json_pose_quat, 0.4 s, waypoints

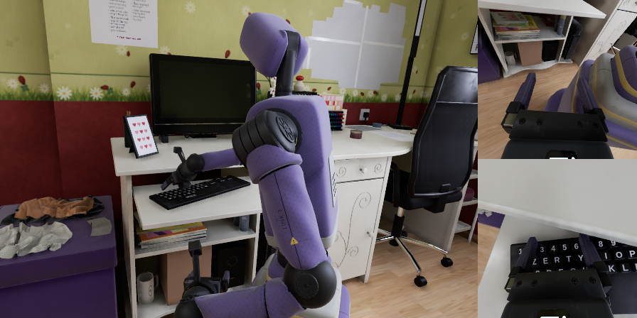R 526 -236 653, 69 -31 -65, -41 -91 0, 68. L 195 116 600, 26 -94 -24, -95 -29 9, 68. Camera -72 680 1062, 34 -90 -27, -93 -36 6
{"right": {"position": [0.526, -0.236, 0.653], "rotation": [0.087, 0.888, -0.193, 0.409], "gripper": 0.068}, "left": {"position": [0.195, 0.116, 0.600], "rotation": [0.394, 0.647, -0.449, 0.473], "gripper": 0.068}}

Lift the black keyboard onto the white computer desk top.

{"right": {"position": [0.538, -0.240, 0.635], "rotation": [0.083, 0.892, -0.181, 0.406]}, "left": {"position": [0.210, 0.116, 0.598], "rotation": [0.359, 0.661, -0.456, 0.476], "gripper": 0.040}}
